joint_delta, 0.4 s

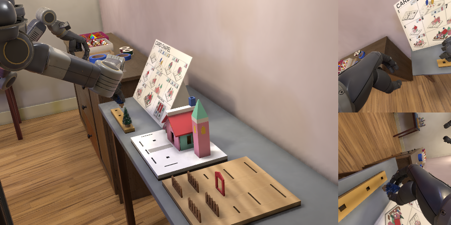R joints -25 61 -73 45 76 -38 -67, 446 304 62, 42 20 -88, -44 90 0, 21, tips 15 27 124, 24 64 126, 6 62 125, -9 41 61, -21 40 55. L joints 107 46 -61 120 48 -94 10, 333 472 223, 0 1 -100, -91 -42 0, 28, tips 15 -25 124, 24 -68 125, 6 -68 125, -10 -40 66, -21 -39 59. Torso joints 618. Base. Camera 136 -1258 635, 30 87 -39, 93 -36 -9

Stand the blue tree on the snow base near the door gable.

R668477437656363492703485t501504499i500498500m500499499r500500500l501500501 L501500500500501500499499t500499500i500501500m500501500r500500500l500500500 B500500500
